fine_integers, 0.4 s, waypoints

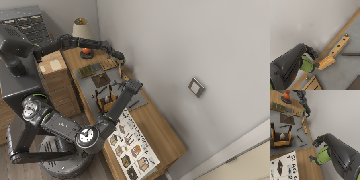R 523 -261 343, 0 1 -100, 65 76 1, 41, tips 15 19 124, 24 75 126, 6 75 125, -10 41 66, -22 39 59. L 677 194 131, 7 -2 -100, -94 33 -7, 17, tips 15 -31 124, 24 -63 125, 6 -63 125, -10 -40 66, -21 -39 59. Base. Camera 192 -756 1130, 36 51 -78, 86 -50 8
52307,-26094,34280,-10818,-29432,-123,4100,1497,1873,12431,2415,7465,12561,616,7480,12511,-979,4066,6550,-2175,3917,5920,67693,19358,13107,-17888,25262,-840,1675,1519,-3110,12412,2365,-6265,12508,621,-6305,12534,-979,-3996,6582,-2129,-3917,5929,0,0,0

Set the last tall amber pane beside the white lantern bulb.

52322,-26102,34269,-10817,-29429,-128,4135,1449,1885,12435,2420,7540,12559,614,7485,12508,-980,4069,6564,-2105,3927,5840,67263,18136,10533,-18214,25103,-776,1661,1547,-3118,12394,2363,-6273,12507,618,-6296,12483,-987,-4007,6620,-2062,-3925,5972,0,-3,1
